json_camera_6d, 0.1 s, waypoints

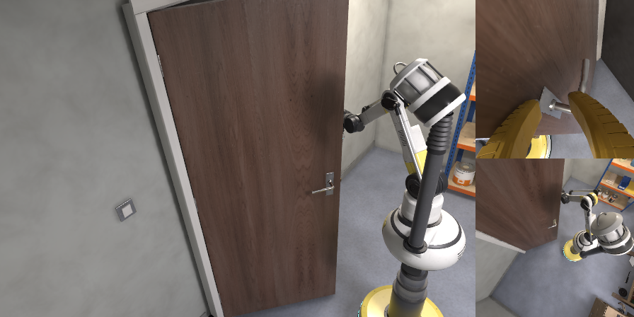R 479 16 1910, -34 94 7, -54 -25 80, 40. Camera 2232, -13 -82 -56
{"arm": {"position": [0.479, 0.016, 1.910], "rotation": [-0.772, -0.232, -0.592, -0.540, -0.254, 0.803], "gripper": 0.040}}

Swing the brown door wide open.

{"arm": {"position": [0.485, 0.032, 1.886], "rotation": [-0.775, -0.233, -0.587, -0.539, -0.241, 0.807], "gripper": 0.040}}
